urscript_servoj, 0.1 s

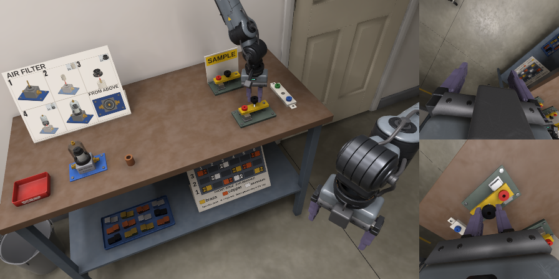R joints 6 67 -96 104 -1 -36 -117, 45 -355 93, 0 1 -100, 49 -87 -1, 30. L joints 11 -2 -14 91 1 -103 12, 483 141 282, 0 0 -100, 0 -100 0, 94. Torso joints 787. Base. Camera 839 172 882, -48 -49 -73, -63 77 -10
servoj([0.0963, 1.1755, -1.6696, 1.8161, -0.0116, -0.6330, -2.0409]) # right
rq_move(173) # right
servoj([0.1900, -0.0407, -0.2388, 1.5967, 0.0248, -1.7908, 0.2179]) # left
rq_move(0) # left
set_torso([0.787])
set_base([0.000, 0.000, 0.0000])

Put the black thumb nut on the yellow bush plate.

servoj([0.0952, 1.1698, -1.6686, 1.8084, -0.0110, -0.6319, -2.0378]) # right
rq_move(255) # right
